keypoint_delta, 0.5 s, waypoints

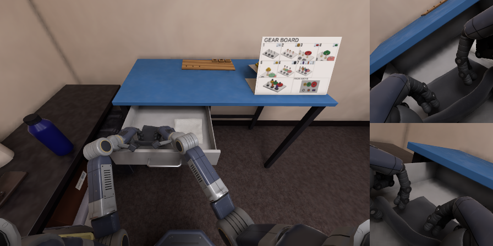R -132 575 429, -43 90 12, -33 -28 90, 28, tips 15 26 125, 24 68 126, 6 69 125, -10 40 64, -21 39 58. L -231 576 429, 17 95 25, -12 27 -95, 28, tips 15 -25 124, 25 -68 126, 6 -69 125, -10 -40 64, -21 -39 58. Base. Head 0 46. Camera 1323, 0 72 70, 100 0 0

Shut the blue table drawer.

R500494494501501492498500501t500498500i499502500m500501500r500500502l500500501 L501494494499501493500500502t500502500i499499499m500499500r500500501l500500501
